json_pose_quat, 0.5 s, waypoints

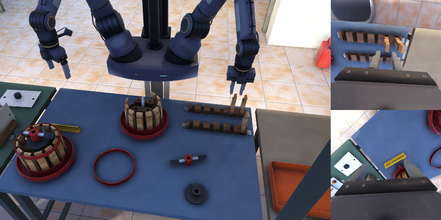R 343 -371 248, 0 0 -100, 56 83 0, 100. L 320 391 151, 0 0 -100, 10 99 0, 30. Base. Camera 1242 119 931, -71 -3 -70, -5 100 0
{"right": {"position": [0.343, -0.371, 0.248], "rotation": [0.002, -0.294, -0.956, 0.000], "gripper": 0.100}, "left": {"position": [0.320, 0.391, 0.151], "rotation": [0.001, 0.050, 0.999, 0.001], "gripper": 0.030}, "base": [0.000, 0.000, 0.000]}

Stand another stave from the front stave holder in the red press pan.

{"left": {"position": [0.320, 0.392, 0.093]}}
